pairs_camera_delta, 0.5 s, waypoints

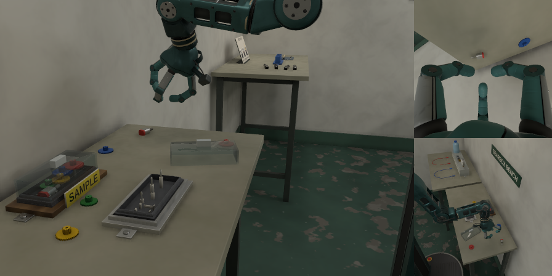R -116 -101 945, -46 76 47, -86 -25 -45, 34, tips 0 -26 136, 22 13 136, -22 12 136. Base. Camera 315, 1 -95 -32

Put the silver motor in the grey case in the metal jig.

position x=-19 y=-3 z=+9 rotation rx=+20.5 ry=-32.9 rz=-20.1 grip=+1 thumb thumb_x=+0 thumb_y=+1 thumb_z=+0 index index_x=+0 index_y=+0 index_z=+0 middle middle_x=+0 middle_y=+0 middle_z=+0 | base forward=+0 left=+0 turn_left=+0.0
